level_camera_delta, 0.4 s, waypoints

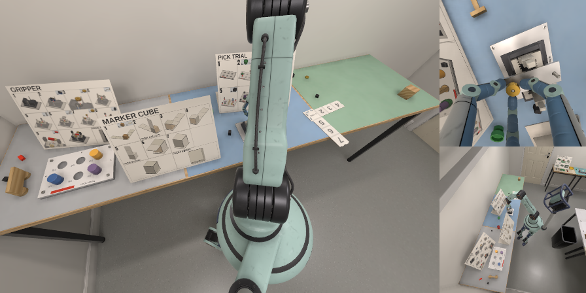R 171 631 603, -1 100 0, -54 0 -84, 29, tips 0 -22 147, 19 11 147, -19 11 147. Base. Head -63 57. Camera 708, 0 84 54, 100 0 0

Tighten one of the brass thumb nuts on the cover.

R500500500500502500478t500508498i492495497m509495496 B500500500 E500500
